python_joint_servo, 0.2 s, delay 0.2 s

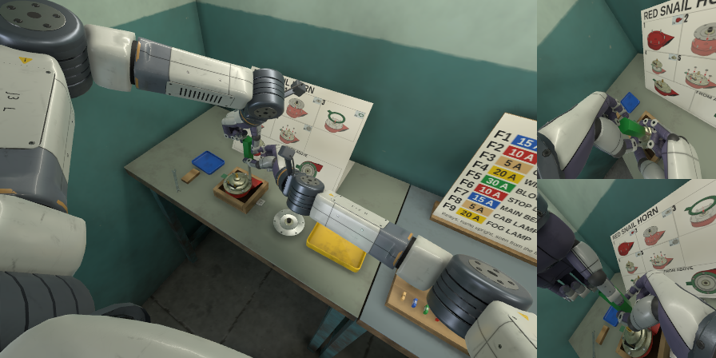R joints 57 -1 -84 70 -7 -22 146, 575 289 165, 0 95 -31, 100 0 0, 10, tips 15 30 125, 15 65 125, 7 43 64, -9 41 57, -21 40 52. L joints 109 43 -122 103 67 -88 122, 576 296 207, 0 0 -100, -49 -87 0, 24, tips 16 -19 124, 16 -74 125, 6 -43 74, -10 -40 66, -22 -40 59. Torso joints 776. Base. Head 24 48. Camera 122 32 646, 61 27 -74, 41 -91 0
right.servo_j([0.989, -0.025, -1.470, 1.230, -0.131, -0.382, 2.554])
right.gripper.move(0.010)
right.move_thumb(0.015, 0.030, 0.125)
right.move_index(0.015, 0.065, 0.125)
right.move_middle(0.007, 0.043, 0.064)
right.move_ring(-0.009, 0.041, 0.057)
right.move_little(-0.021, 0.040, 0.052)
left.servo_j([1.904, 0.746, -2.126, 1.790, 1.175, -1.528, 2.124])
left.gripper.move(0.024)
left.move_thumb(0.016, -0.019, 0.124)
left.move_index(0.016, -0.074, 0.125)
left.move_middle(0.006, -0.043, 0.074)
left.move_ring(-0.010, -0.040, 0.066)
left.move_little(-0.022, -0.040, 0.059)
torso.move(0.776)
base.move(0.000, 0.000, 0.000)
head.move(0.420, 0.838)

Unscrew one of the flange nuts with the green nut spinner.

right.servo_j([0.992, -0.024, -1.471, 1.231, -0.128, -0.383, 2.554])
right.gripper.move(0.000)
right.move_thumb(0.016, 0.042, 0.121)
right.move_index(0.017, 0.053, 0.122)
right.move_middle(0.007, 0.044, 0.063)
right.move_ring(-0.010, 0.042, 0.057)
right.move_little(-0.022, 0.042, 0.051)
left.servo_j([1.936, 1.019, -2.138, 1.935, 1.011, -1.011, 1.314])
left.move_middle(0.006, -0.044, 0.074)
left.move_ring(-0.010, -0.041, 0.065)
left.move_little(-0.021, -0.039, 0.060)
torso.move(0.775)
head.move(0.418, 0.837)
